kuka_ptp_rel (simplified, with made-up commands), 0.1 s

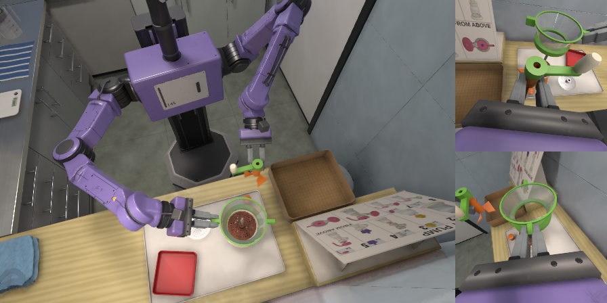R joints 98 36 97 73 108 64 -56, 658 -55 240, 30 79 -54, 93 -36 0, 11. L joints 164 36 33 125 75 35 60, 544 129 230, 76 -24 -60, -31 -95 0, 23. Torso joints 638. Base. Camera 823 -46 950, -45 13 -88, 35 94 -4

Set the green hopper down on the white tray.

R: PTP_REL {A1 1.40, A2 1.41, A3 -2.06, A4 3.50, A5 -3.87, A6 -3.84, A7 8.93}
R: GRIP(0.0)
L: GRIP(0.2)
